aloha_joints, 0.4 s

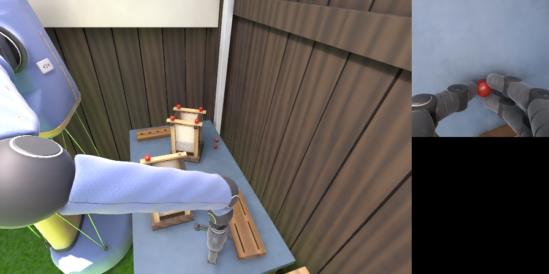R joints 89 60 -124 85 -55 3 55, 724 -598 805, 1 2 -100, 48 88 2, 9, tips 0 -15 176, 15 18 178, -15 15 177. Torso joints 825. Base. Camera 574 -945 1626, 19 78 -60, 98 -21 5
[1.561, 1.047, -2.163, 1.488, -0.954, 0.044, 0.961, 0.06, 0.000, -0.015, 0.176, 0.015, 0.018, 0.178, -0.015, 0.015, 0.177, 0.825, 0.000, 0.000, 0.000]

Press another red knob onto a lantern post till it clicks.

[1.615, 1.073, -2.159, 1.531, -1.004, 0.044, 0.965, 0.00, 0.000, -0.003, 0.171, 0.015, 0.008, 0.174, -0.015, 0.007, 0.174, 0.824, 0.000, 0.000, 0.000]
